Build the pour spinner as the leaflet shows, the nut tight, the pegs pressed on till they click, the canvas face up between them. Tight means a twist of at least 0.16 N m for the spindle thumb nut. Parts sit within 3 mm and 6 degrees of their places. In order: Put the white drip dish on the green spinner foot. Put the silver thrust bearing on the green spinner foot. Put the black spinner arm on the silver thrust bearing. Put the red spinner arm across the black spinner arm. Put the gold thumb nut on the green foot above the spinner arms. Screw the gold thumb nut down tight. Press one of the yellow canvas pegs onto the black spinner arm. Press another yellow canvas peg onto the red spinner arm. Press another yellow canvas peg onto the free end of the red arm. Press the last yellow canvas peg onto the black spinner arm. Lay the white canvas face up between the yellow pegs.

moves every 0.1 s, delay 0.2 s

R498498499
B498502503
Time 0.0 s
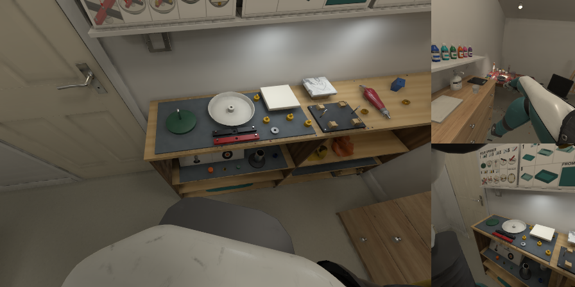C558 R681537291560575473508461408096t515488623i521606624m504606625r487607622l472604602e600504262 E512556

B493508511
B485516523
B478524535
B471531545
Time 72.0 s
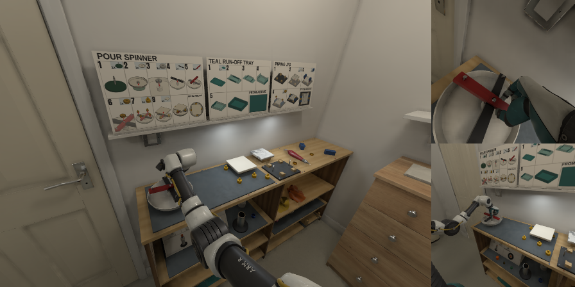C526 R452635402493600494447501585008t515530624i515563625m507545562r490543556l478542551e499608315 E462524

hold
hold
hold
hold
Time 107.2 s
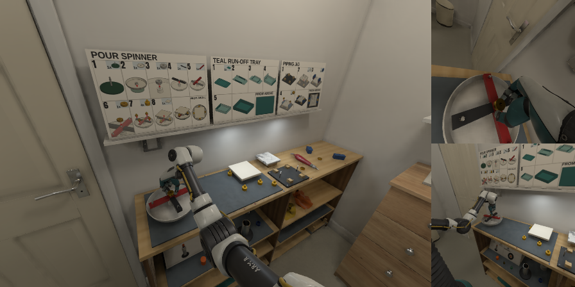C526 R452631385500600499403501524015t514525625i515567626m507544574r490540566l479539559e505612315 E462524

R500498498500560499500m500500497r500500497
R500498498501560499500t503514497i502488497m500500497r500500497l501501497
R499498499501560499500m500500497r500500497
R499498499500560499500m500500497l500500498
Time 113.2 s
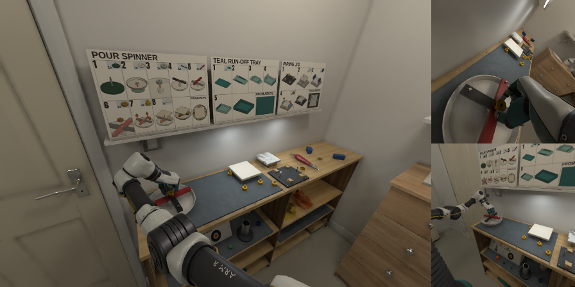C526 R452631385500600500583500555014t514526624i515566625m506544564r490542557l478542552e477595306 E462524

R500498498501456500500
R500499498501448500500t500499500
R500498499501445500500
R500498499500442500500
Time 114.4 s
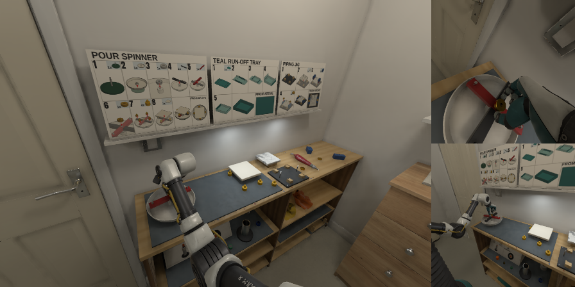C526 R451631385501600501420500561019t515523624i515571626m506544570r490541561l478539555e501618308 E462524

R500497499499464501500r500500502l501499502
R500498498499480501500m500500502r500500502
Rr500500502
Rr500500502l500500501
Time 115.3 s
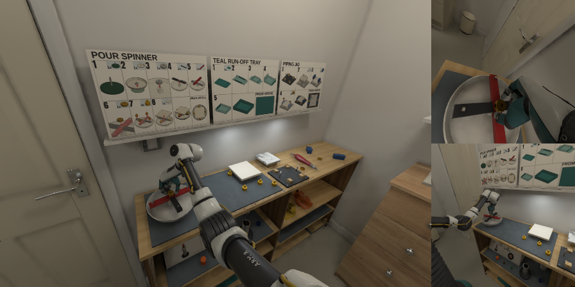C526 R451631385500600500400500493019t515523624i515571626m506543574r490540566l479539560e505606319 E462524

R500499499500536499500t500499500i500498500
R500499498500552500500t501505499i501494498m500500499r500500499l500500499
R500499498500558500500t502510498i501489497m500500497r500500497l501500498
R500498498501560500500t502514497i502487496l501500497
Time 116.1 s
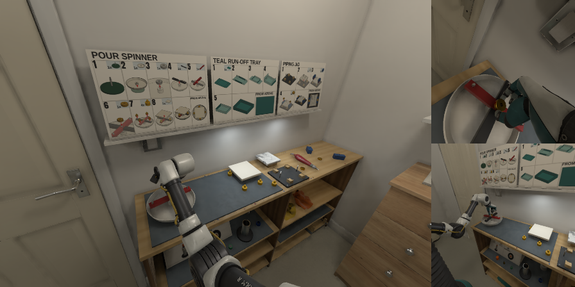C526 R452631385500600499440500580013t514527624i516566625m507544571r490540563l479539557e498620304 E462524

R500498498501560499500m500500497r500500497l500500498
R500498498501559498500
R499498498500557498500m500500497r500501498l500500498
R499498498500552499500
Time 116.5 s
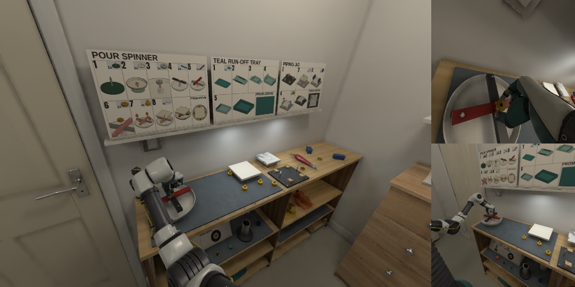C526 R452631385499600499515501599013t514526624i516565625m507544567r491540560l480539554e486615298 E462524

R499498498500543499500t503513497m500500497r499501498l500501499
R500498498500531499500
R500497498500516500500
Rt504512497i501487497m500501499r500502499l500501499
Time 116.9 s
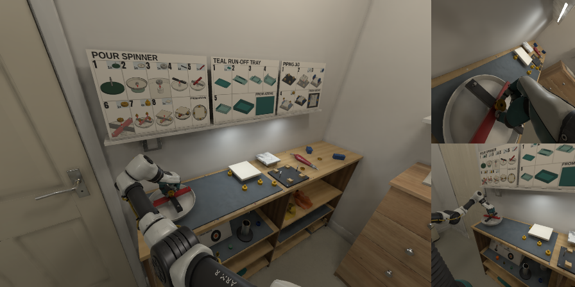C526 R452632385500600500575500566013t513527624i516565625m507544564r490541557l479539552e479600304 E462524

hold
hold
R500498498500494500500t503510498i502489497l500501500
R500498498500485500500t501504499i501495499
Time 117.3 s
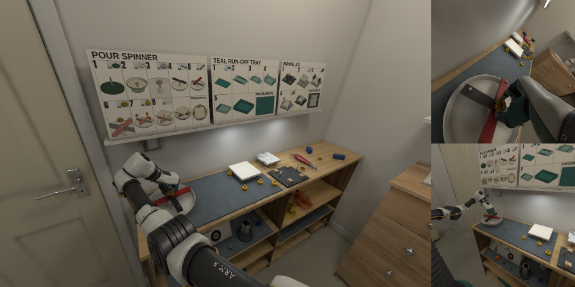C526 R452631385500600500583500555013t515527624i515566626m507545563r490542556l478541551e477595306 E462524

R500498499500471500500t499499500i500501500r500499500l500499500
R499498499500459500500t499497500i500503500l500499500
R500498499500450500500t499496500i500503500
R500499499501445500500t499497500
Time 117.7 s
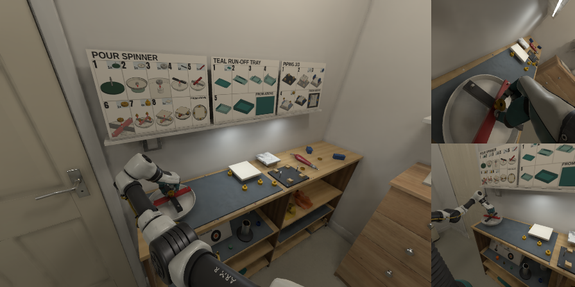C526 R452631385500600499572500569015t516526624i515567626m507545563r490543556l478541551e479602303 E462524

R501498499501443500500t499499500i500502500m500499501r500500501l501500501
R500499498501442500500m500499505r500499502l501500503
R500498499500442500500m500498507r500499506l501499503
R499498499500442500500m500499507r500499504l501499506
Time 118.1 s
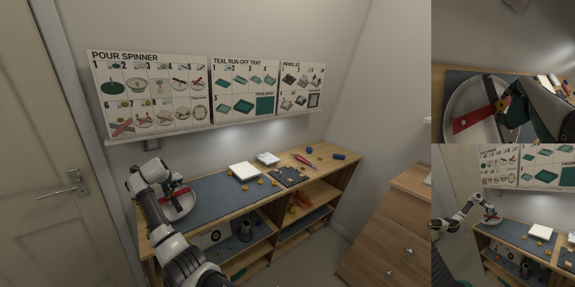C526 R452631385500600500510500599020t515523624i515570626m507545563r490542556l478540551e487616298 E462524

R500498499500442500500t501500500m499500506r500500503
R500498498500441500500m500500502r500500502
R500498498499442501500m500500502r500500502l500500502
R499497498499442501500m500500502r500500502
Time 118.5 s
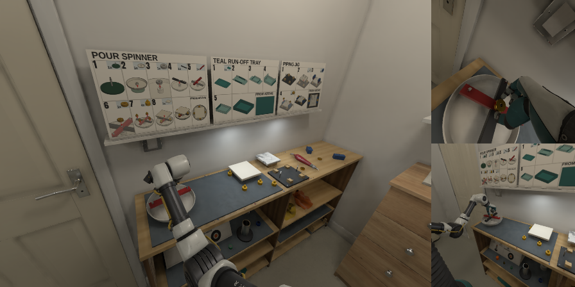C526 R452631385501600500438500578019t514523624i515571626m507543571r490541561l479539557e498620304 E462524

R500498498499450501500r500500502
R500497498499460500500r500500502l500500501
R500498498499476500500m500501501r500500502
hold
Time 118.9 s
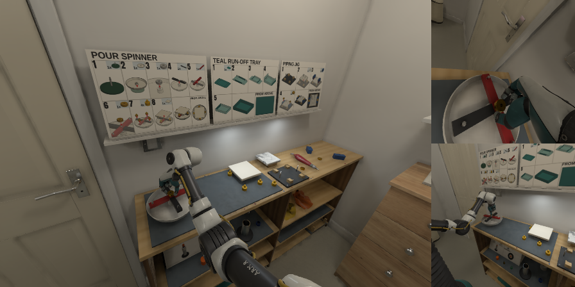C526 R451631385500600501401500515019t515523624i515571626m506543573r490541564l479539559e505611316 E462524

hold
R501498498500500500500
hold
Rt500504500i500493499
R500498499500502500500
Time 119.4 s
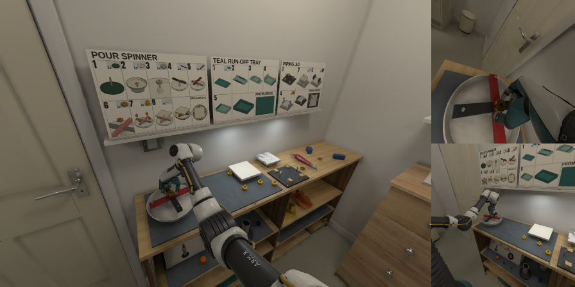C526 R451631385500600500400500494020t515523624i515571626m506544574r490540566l479539560e504606319 E462524

R500498499500510500500t500504500i500494500
R500499499500530500500t500501500i500499500
R500499499500548500500t500505499i501494499m500500499r500500499l500500499
R500499498500557500500t501510498i502489497m500500497r500500497l501500497
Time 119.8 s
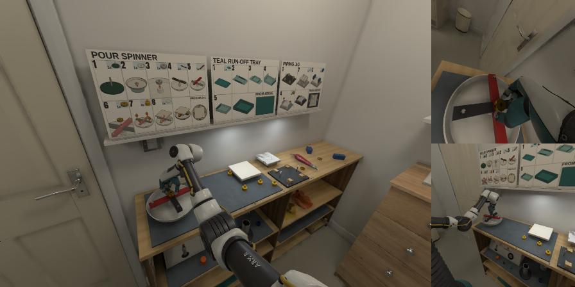C526 R452631385500600500400500503015t515525624i515567626m506544574r490540566l479539560e505607319 E462524

R500498498500559500500t502513497i502488497
R500498498500560500500m500500497r500500497
R500498498501561500500t503513497i501487496m500500497r500500497l501500497
R500498498501561499500m500500497
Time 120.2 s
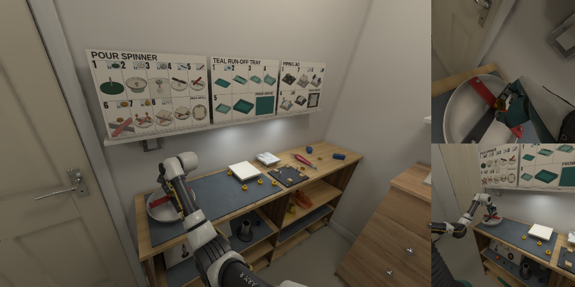C526 R452632385499600499435500576013t514527624i516566625m507544571r490540563l479539557e499620305 E462524

R500498498500560499500m500500497r500500497
R500498498500560499500m500500497r499500497l500500498
R499498498500559499500
R499498498500558498500m500500497r500501498l500500498
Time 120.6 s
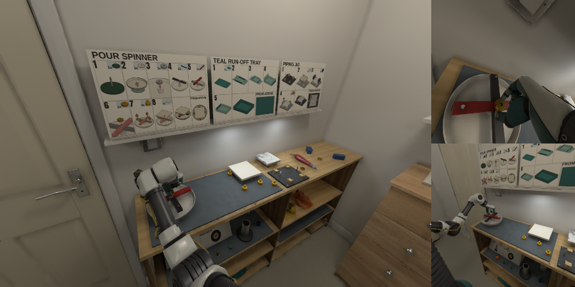C526 R452632385499600499499501600013t515527624i515566625m507544568r491540560l480539555e490618298 E462524

R499498499500555498500
R499498498500546499500
R500497498500535499500m500501498r499501499l500501499
R500498498500521500500
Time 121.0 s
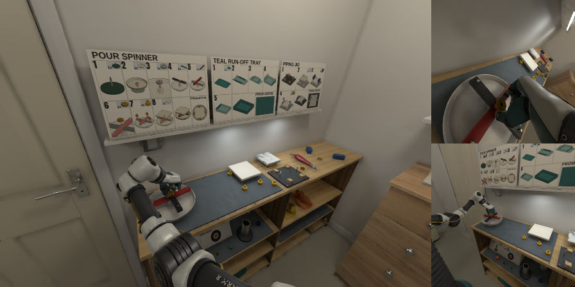C526 R452632385500600500567500574013t514527624i515565625m507544565r491541558l479539552e481606301 E462524

hold
Rt504513497r500501499l500501499
hold
hold
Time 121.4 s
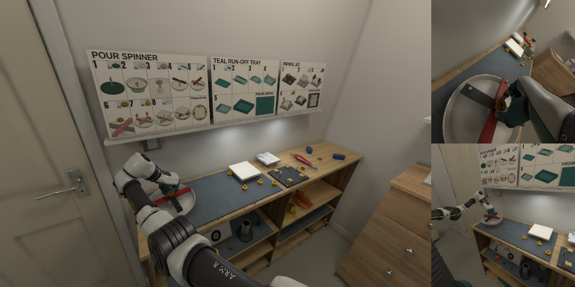C526 R452632385500600500583500555013t514527624i515566625m507545563r490542557l479540552e477596306 E462524

R500497499500494499500t502507499i501494499
R499497499500485499500t499500500i500499500r500499500l500499501
R499497499500472500500t499498500i500502500
R499498499500460500500t499496500i500503500
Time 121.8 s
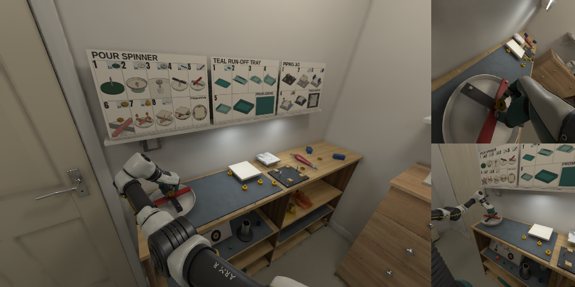C526 R452632385500600500580500559014t515526624i515566625m507545563r490542556l478541551e478597305 E462524

R500498499500451500500
R501498499500446500500t500498500
R501498499500444500500i500501500m500499504r500500503l501500502
R500499498500442500500i500501500m500499506r500499504l501500503
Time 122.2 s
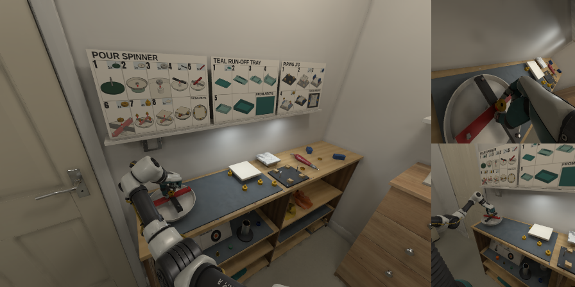C526 R452631385500600499538501592019t514523625i515569625m507545563r490541556l478540552e482609300 E462524

R500499499501442500500t501500500m500500506
R499498499500442500500m500500506r500499506l500499505
R499498499500442500500m500500502
R499497498499442501500m499500502r500500504l500499504
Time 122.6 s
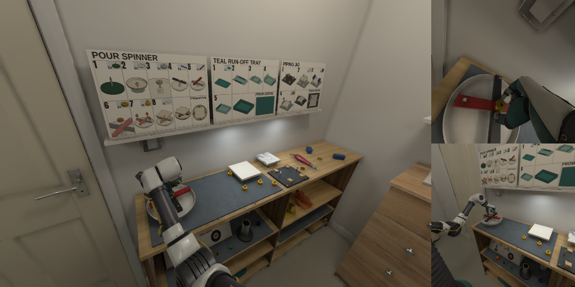C526 R452631385501600500464500593020t515522625i515570626m507544569r490540560l479540555e492619300 E462524

R500498498499441501500m499500502r500500502
R500498498499442501500
R500498498499449501500m500500502r500500501
R500497498499460501500m500500502
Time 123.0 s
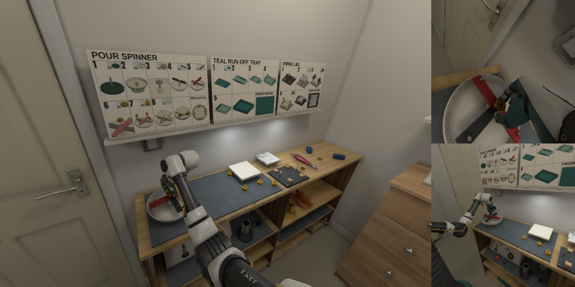C526 R451631385501600500409501542020t515522625i515571626m506544572r490540565l478539559e503617310 E462524

R500498498499474500500
R500498498499487500500
hold
hold
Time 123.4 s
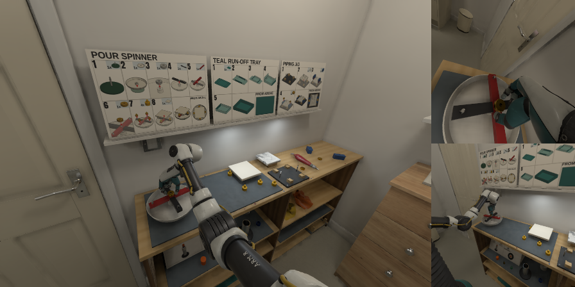C526 R451631385501600500400501495020t515522625i515571626m506543574r490540566l478539559e504606319 E462524

Rt500502500i500498500
R501498498501502500500t500506500i500494500
R501499498501508501500
R501499498501526500500t500505500i500494500
R500499499500545500500t500502499i500497499
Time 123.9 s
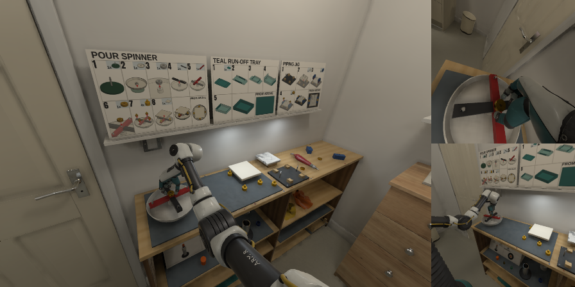C526 R452631385500600500400500495015t515525625i515568626m506543574r490540566l478539559e505607319 E462524

R500499498500556500500t501507498i501491497m500500499r500500499l501501499
R500499498500560500500t502512497i502487496m500500497r500500497l501501497
R500499499500561500500t503513497i502486496
R500498499500561500500m500500497r500500497
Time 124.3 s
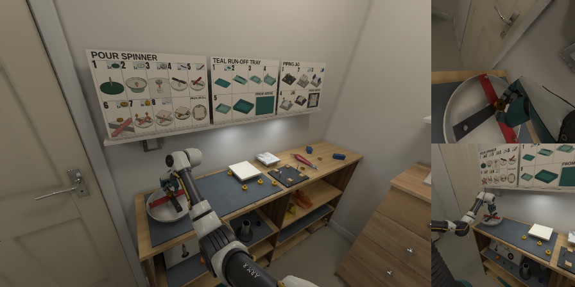C526 R452631385500600500409500541014t514526624i515567626m506543574r490540566l478539559e504616312 E462524

R500498498501561499500m500500497r500500497l500500498
R500498498501561499500t502513497m500500497l500500498
R499498498500561499500m500500497r500500497l500501498
R499498498500560499500m500500497r500500497l500501498
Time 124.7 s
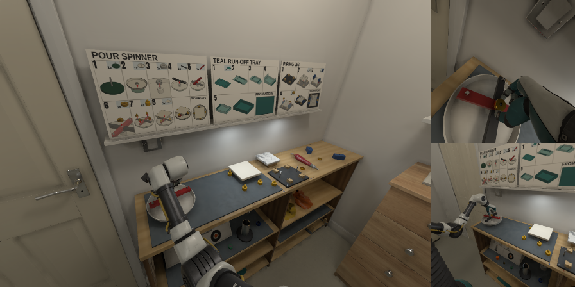C526 R452632385499600499476500597013t515527624i515566625m506544569r490540562l479540556e490619299 E462524

R499498498500558499500
R500498498500556499500m500500497r500501498l500501498
R500498498500548499500
R500498499500538499500
